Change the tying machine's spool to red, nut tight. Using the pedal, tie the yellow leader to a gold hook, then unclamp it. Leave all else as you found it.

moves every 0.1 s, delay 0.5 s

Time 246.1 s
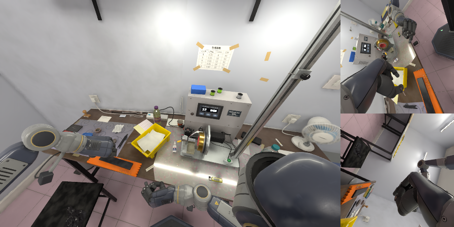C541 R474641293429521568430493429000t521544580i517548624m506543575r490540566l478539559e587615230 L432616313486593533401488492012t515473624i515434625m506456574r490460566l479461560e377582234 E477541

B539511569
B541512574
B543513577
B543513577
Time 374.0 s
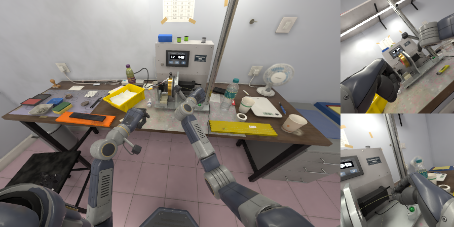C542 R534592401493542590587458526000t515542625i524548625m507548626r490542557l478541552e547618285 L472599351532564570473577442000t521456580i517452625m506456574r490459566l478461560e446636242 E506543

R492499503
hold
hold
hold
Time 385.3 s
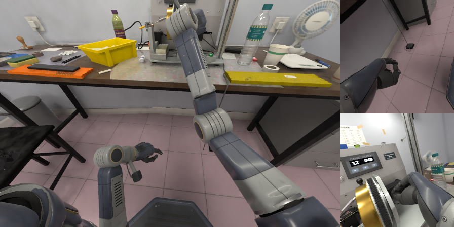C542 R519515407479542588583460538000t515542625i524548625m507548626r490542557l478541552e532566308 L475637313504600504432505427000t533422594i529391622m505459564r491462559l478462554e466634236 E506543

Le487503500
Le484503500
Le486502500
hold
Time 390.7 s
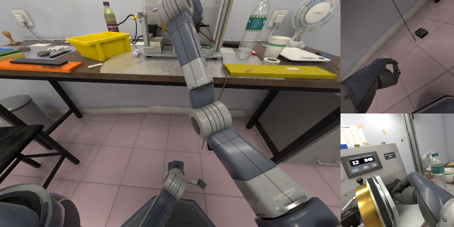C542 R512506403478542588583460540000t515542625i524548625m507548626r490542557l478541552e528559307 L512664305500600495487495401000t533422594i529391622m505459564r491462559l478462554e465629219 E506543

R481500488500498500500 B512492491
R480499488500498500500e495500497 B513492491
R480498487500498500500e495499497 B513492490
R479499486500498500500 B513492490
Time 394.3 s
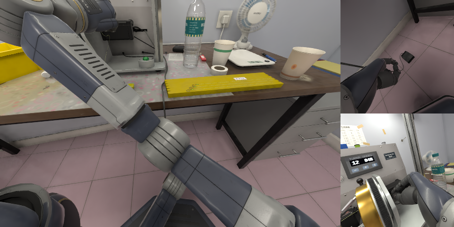C542 R446507358459542581571460557000t515542625i524548625m507548626r490542557l478541552e497556285 L512664305500600495487495401000t533422594i529391622m505459564r491462559l478462554e466629218 E506543

Le477511521
Le475512524
Le477510525
Le479507525
Le482505523
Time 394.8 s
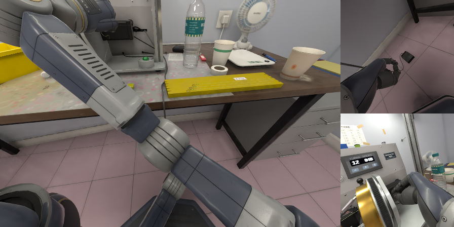C542 R446507358459542581571460557000t515542625i524548625m507548626r490542557l478541552e497556285 L512664305500600495487495401000t533422594i529391622m505459564r491462559l478462554e463630220 E506543

L505507504500501500500e481505532
L512518512500502500500e476504553
L516527519500503500500e477499566
L519533523500504500500e487494563
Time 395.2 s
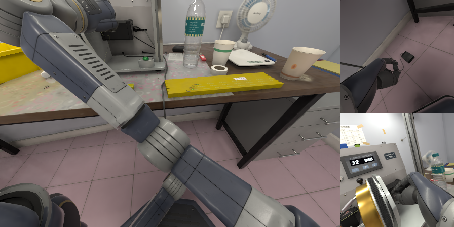C542 R446507358459542581571460557000t515542625i524548625m507548626r490542557l478541552e498556285 L512664305500600495487495401000t533422594i529391622m505459564r491462559l478462554e455634228 E506543

L520535526500504500500e498492550
L517536528500503500500e505491539
L512538528e508491530
L508539529500501499500e509492525
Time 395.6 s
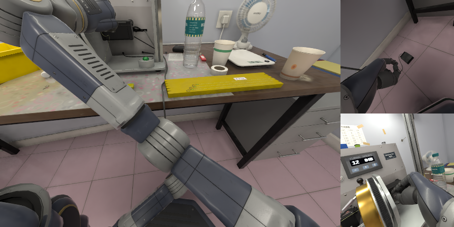C542 R446507358459542581571460557000t515542625i524548625m507548626r490542557l478541552e498556285 L514668308500600495486495401000t533422594i529391622m505459564r491462559l478462554e446636244 E506543

L506540529e511492523
L503540530e515491522
L502539528e518490520
L501539525
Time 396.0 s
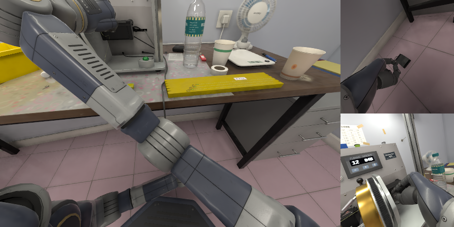C542 R446507358459542581571460557000t515542625i524548625m507548626r490542557l478541552e498556285 L522683319498600495481494402000t533422594i529391622m505459564r491462559l478462554e443633268 E506543

L500534519
L500527510
L499520504
L499514502
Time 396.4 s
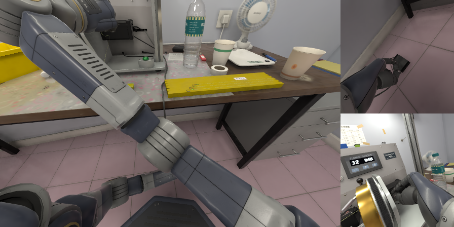C542 R446507358459542581571460557000t515542625i524548625m507548626r490542557l478541552e497556285 L525700332499600494480494402000t533422594i529391622m505459564r491462559l478462554e449628279 E506543

L499508501
hold
hold
hold
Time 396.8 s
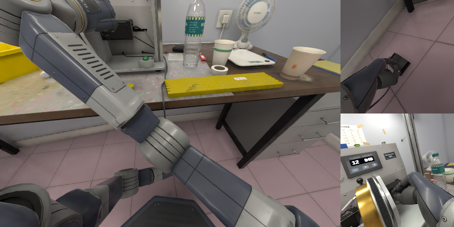C542 R446507358459542581571460557000t515542625i524548625m507548626r490542557l478541552e497556285 L525715341499600494480494402000t533422594i529391622m505459564r491462559l478462554e459624285 E506543

hold
L500501499
L500503499
L500504500
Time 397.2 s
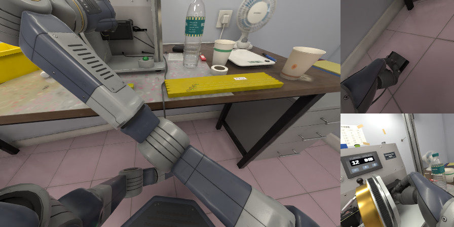C542 R446507358459542581571460557000t515542625i524548625m507548626r490542557l478541552e497556285 L525719342499600495480495402000t533422594i529391622m505459564r491462559l478462554e462624286 E506543

L500505500
L500505500501501500500
L499504500
L500504500
L500505500
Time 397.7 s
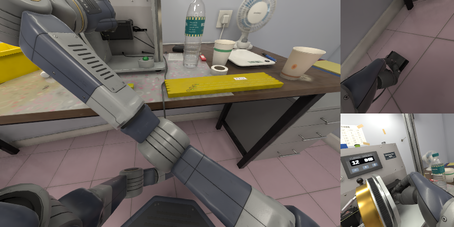C542 R446507358459542581571460557000t515542625i524548625m507548626r490542557l478541552e497556285 L525720341499600495480495402000t533422594i529391622m505459564r491462559l478462554e463624286 E506543

L500505500
L500505499
L499504499
hold
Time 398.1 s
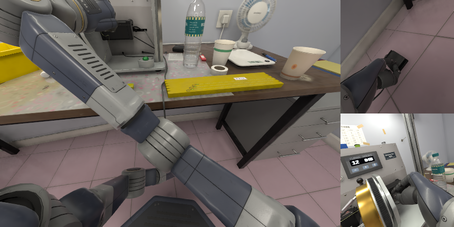C542 R446507358459542581571460557000t515542625i524548625m507548626r490542557l478541552e497556285 L525723341499600495479495402000t533422594i529391622m505459564r491462559l478462554e465623285 E506543

hold
L499495499499500501500i500500499
L499488499
L499486499
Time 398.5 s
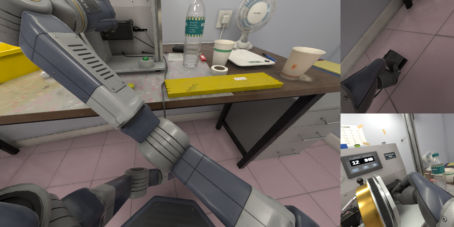C542 R446507358459542581571460557000t515542625i524548625m507548626r490542557l478541552e497556285 L525725342499600496479496402000t533422594i529390622m505459564r491462559l478462554e468623285 E506543

L499484499i500499500
L500484500
L500486500
L500491500
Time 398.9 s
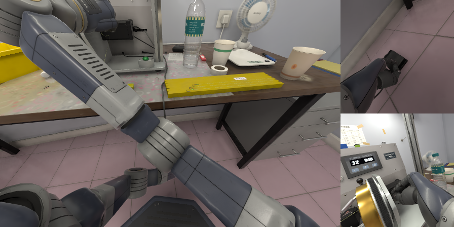C542 R446507358459542581571460557000t515542625i524548625m507548626r490542557l478541552e497556285 L525722341499600496479495402000t533422594i529391621m505459564r491462559l478462554e465623285 E506543

hold
hold
hold
hold
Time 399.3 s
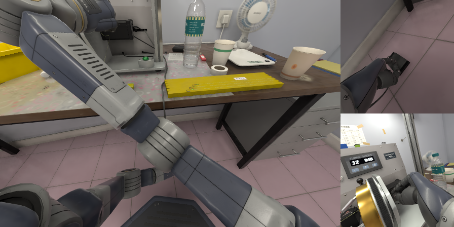C542 R446507358459542581571460557000t515542625i524548625m507548626r490542557l478541552e497556285 L525717341499600495479495402000t533422594i529390621m505459564r491462559l478462554e460624285 E506543

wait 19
L500507500
L501514500
L501515500
L500513500
L500507500
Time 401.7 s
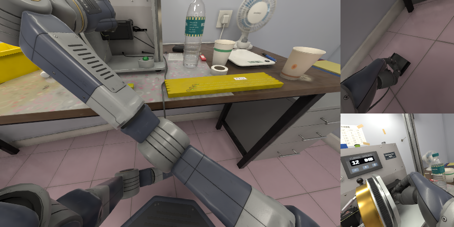C542 R446507358459542581571460557000t515542625i524548625m507548626r490542557l478541552e497556285 L525715341499600495479495402000t533422594i529390621m505459564r491462559l478462554e459625285 E506543

L500501500
hold
hold
hold
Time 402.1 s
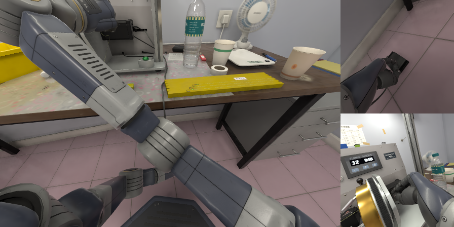C542 R446507358459542581571460557000t515542625i524548625m507548626r490542557l478541552e497556285 L525720341499600495479495402000t533422594i529390621m505459564r491462559l478462554e463624285 E506543

L500501500
L500503500
L500504500
L500504499
L499504499
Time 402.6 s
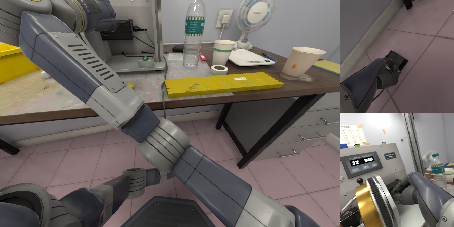C542 R446507358459542581571460557000t515542625i524548625m507548626r490542557l478541552e497556285 L525722342499600495479495402000t533422594i529390621m505459564r491462559l478462554e465623285 E506543

L499504499
L499505499i500501501
L499506500499499500500
L499506499
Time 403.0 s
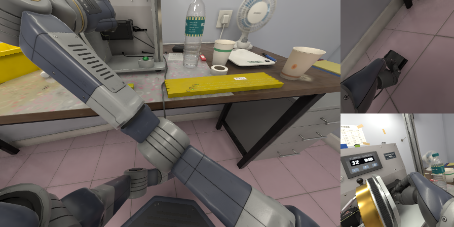C542 R446507358459542581571460557000t515542625i524548625m507548626r490542557l478541552e497556285 L525724342499600495479495402000t533422594i529390621m505459564r491462559l478462554e467623285 E506543

L498505499i500501500
L498504499
hold
hold
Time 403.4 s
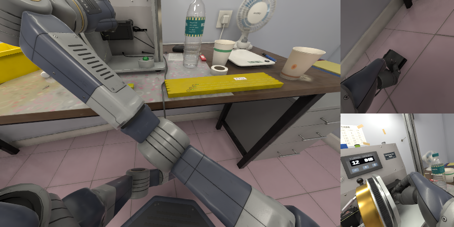C542 R446507358459542581571460557000t515542625i524548625m507548626r490542557l478541552e497556285 L525725342499600496479496402000t533422594i529390621m505459564r491462559l478462554e469622285 E506543

hold
Li501500500
hold
hold
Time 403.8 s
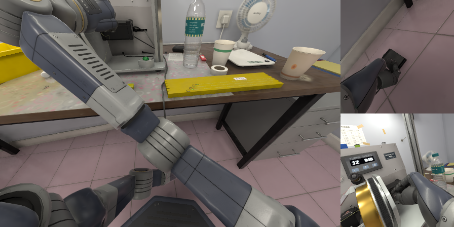C542 R446507358459542581571460557000t515542625i524548625m507548626r490542557l478541552e498556285 L525727342500600496480496402000t533422594i528390621m505459564r491462559l478462554e472622285 E506543

hold
hold
hold
hold
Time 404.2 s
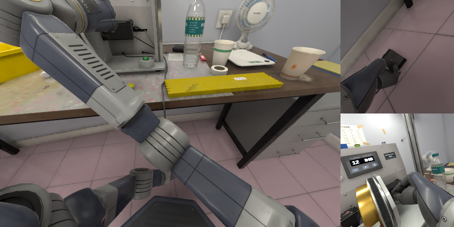C542 R446507358459542581571460557000t515542625i524548625m507548626r490542557l478541552e498556285 L525727342500600496480496402000t533422594i528391621m505459564r491462559l478462554e472622285 E506543

Li501499500
hold
hold
hold
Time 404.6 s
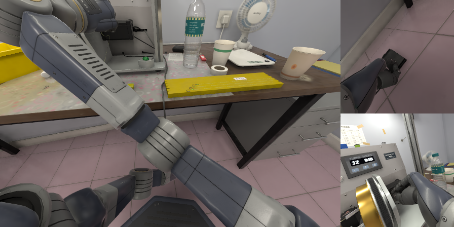C542 R446507358459542581571460557000t515542625i524548625m507548626r490542557l478541552e498556285 L525727342500600496480496402000t533422594i528391621m505459564r491462559l478462554e472622285 E506543

hold
hold
hold
hold
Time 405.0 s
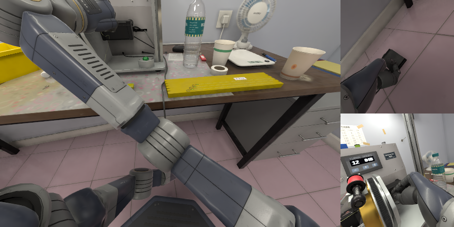C542 R446507358459542581571460557000t515542625i524548625m507548626r490542557l478541552e498556285 L525727342500600496480496402000t533422594i529390622m505459564r491462559l478462554e472622285 E506543

hold
hold
Li501500500
hold
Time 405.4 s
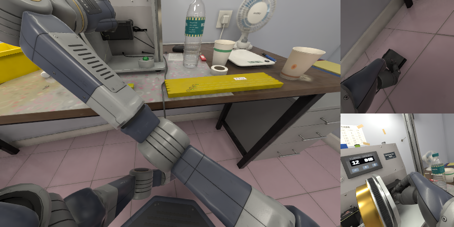C542 R446507358459542581571460557000t515542625i524548625m507548626r490542557l478541552e497556285 L525727342500600496480496402000t533422594i529390621m505459564r491462559l478462554e472622285 E506543

hold
L498494498
L498486498
L498483499i501500500e478503505
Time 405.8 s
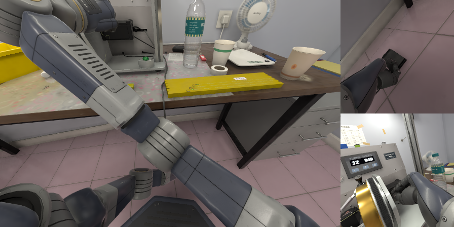C542 R446507358459542581571460557000t515542625i524548625m507548626r490542557l478541552e497556285 L525727342500600496480496402000t533422594i529390621m505459564r491462559l478462554e472622285 E506543

L499482499
L500480500i499500500
L500481500
L500489500
L500496499
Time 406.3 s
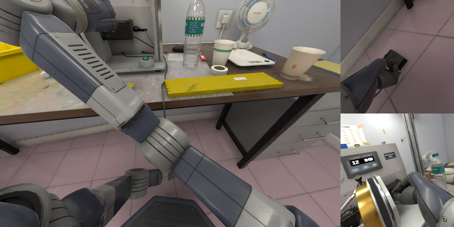C542 R446507358459542581571460557000t515542625i524548625m507548626r490542557l478541552e497556285 L525724342500600496480496402000t533422594i529390621m505459564r491462559l478462554e467623285 E506543

hold
hold
R501499499
R502499499
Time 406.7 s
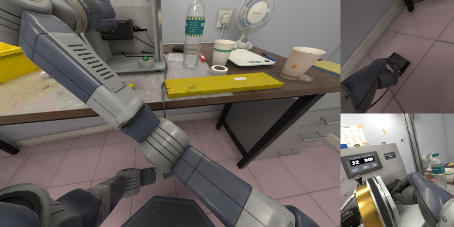C542 R446507358459542581571460557000t515542625i524548625m507548626r490542557l478541552e497556285 L525716342499600495480495402000t533422594i529390621m505459564r491462559l478462554e459624286 E506543

R503499499
hold
hold
hold
hold
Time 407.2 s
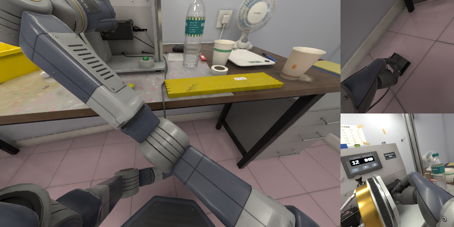C542 R446507358459542581571460557000t515542625i524548625m507548626r490542557l478541552e497556285 L525715341499600495480494402000t533422594i529390621m505459564r491462559l478462554e458624285 E506543

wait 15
L498489490
R499499499 L497476479
L497468471
R499499498 L496463468
L495461466500501501500e480511474
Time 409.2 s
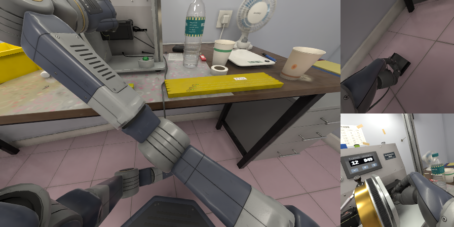C542 R447507358459542581571460557000t515542625i524548625m507548626r490542557l478541552e498556285 L525715341499600495480495402000t533422594i529390621m505459564r491462559l478462554e458624285 E506543

L495462466
L492463467501502501500
L488464469501503500500
L488469474500504500500
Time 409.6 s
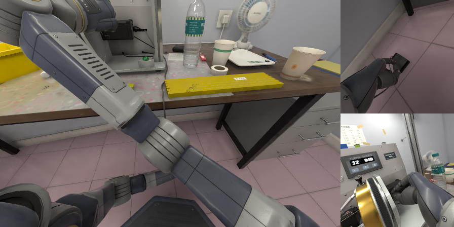C542 R446507358459542581571460557000t515542625i524548625m507548626r490542557l478541552e498556285 L524704332500600495480495402000t533422594i529390621m505459564r491462559l478462554e450628279 E506543

L490474480501504500500
L490476484501503500500e533498423
L486473483502504500500e529489433
L479470478503507500500
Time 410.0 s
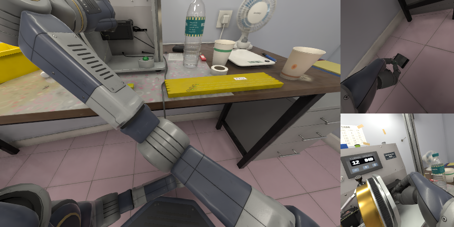C542 R446506358459542581571460557000t515542625i524548625m507548626r490542557l478541552e497556285 L521687318499600496477496403000t533422594i529390621m505459564r491462559l478462554e443633265 E506543

L473467476503508500500
L470465478502508500500
L468464483502508499500
L467464490503509499500
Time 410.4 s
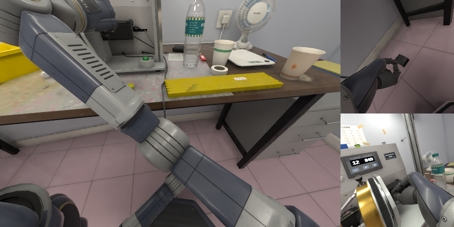C542 R446506358459542581571460557000t515542625i524548625m507548626r490542557l478541552e497556285 L516675310500600498472498404000t533422594i529390621m505459564r491462559l478462554e451635235 E506543

L465465498503509499500
L463467505502509499500
L463470511502509499500
L465472515503509499500
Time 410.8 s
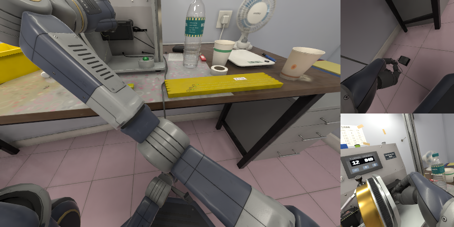C542 R446507358459542581571460557000t515542625i524548625m507548626r490542557l478541552e497556285 L504660300501600502461502408000t533422594i529390621m505459564r491462559l478462554e455627212 E506543

L469475514503508499500
L476480511502506499500
L485488507
L494495503500501500500
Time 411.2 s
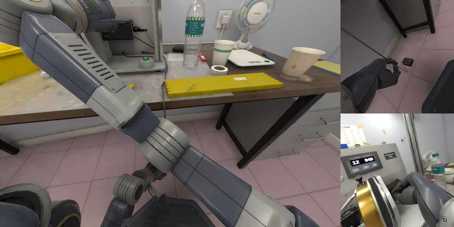C542 R446507358459542581571460557000t515542625i524548625m507548626r490542557l478541552e498556285 L488646300504600506449507414000t533422594i529390621m505459564r491462559l478462554e452625206 E506543

hold
hold
hold
Lt501499500i500498499m500501501
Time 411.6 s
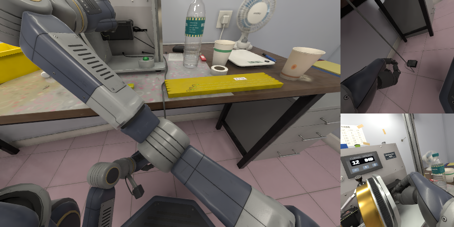C542 R446507358459542581571460557000t515542625i524548625m507548626r490542557l478541552e498556285 L475636306507599509441511420000t533422594i529390621m505459564r491462559l478462554e455630218 E506543

Lt509494497i500489494m500502518r500502505l500501501
Lt518487494i499482490m499477553r499496535l500502517
Lt520482488i498474481m499421555r495455560l493482544
Lt514480481i498481485m499388515r492398535l482436542
Lt505486484m500418489r494404505l481417512
Lt500492489i500494493m500466482r498445482l489437487
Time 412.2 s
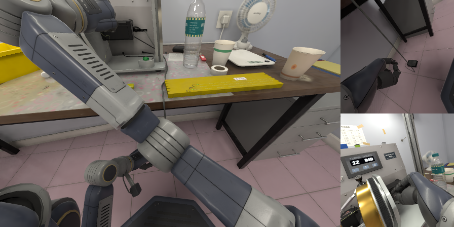C542 R446507358459542581571460557000t515542625i524548625m507548626r490542557l478541552e498556285 L475635306507599509440511421000t533422594i529389621m505460564r491462559l478462554e455631220 E506543

Lt499498498i499499500m500496497l499479489
Lt502508506i493521517m499521512r500507504l500496496
Lt497522513i490555530m499567514r502544516l502520512
Lt486536513i493580523m501595481r505586496l509556510
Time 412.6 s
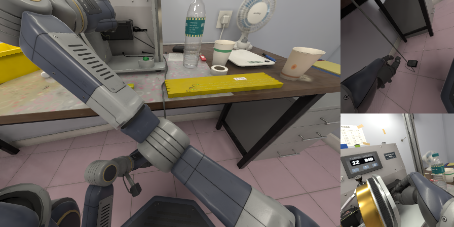C542 R446507358459542581571460557000t515542625i524548625m507548626r490542557l478541552e498556285 L475635306507599509440511421014t557404583i527363604m504387626r485416622l471442601e455631220 E506543

Lt473544503i498567506m503574454r506583459l516574481
Lt472538495i500539497m502533455r505547447l513554458
Lt481524496i500514497m501506479l510520465
Lt491508496i500505499m500501493
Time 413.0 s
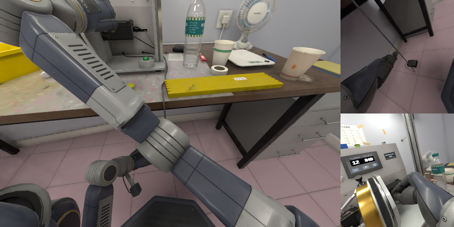C542 R446507358459542581571460557000t515542625i524548625m507548626r490542557l478541552e498556285 L475635306507599509440511421021t557398576i524363605m504359613r483364606l461383591e455631220 E506543

Lt497503498i500503499l501500495
R501499500 Lt498502499i500502499m500500499
R503499501 Lt498502499 B499501501
R505499502 Lt498501498i500501500l500500499 B498502502
